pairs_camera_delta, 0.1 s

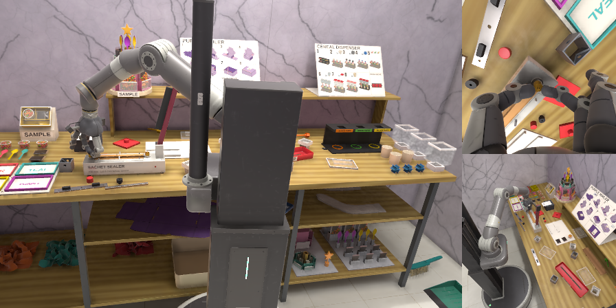R -596 -3 1539, -17 87 47, -74 -43 52, 10, tips 0 -19 158, 30 97 175, 0 14 161, -30 96 176. Base. Camera 739, 7 -91 -40

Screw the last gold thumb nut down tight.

position x=-1 y=+0 z=+0 rotation rx=-1.5 ry=+20.0 rz=+8.7 grip=-10 thumb thumb_x=+0 thumb_y=+21 thumb_z=-13 index index_x=+0 index_y=-1 index_z=+0 middle middle_x=+0 middle_y=-31 middle_z=-23 ring ring_x=+0 ring_y=-1 ring_z=+1 | base forward=+0 left=+0 turn_left=+0.0
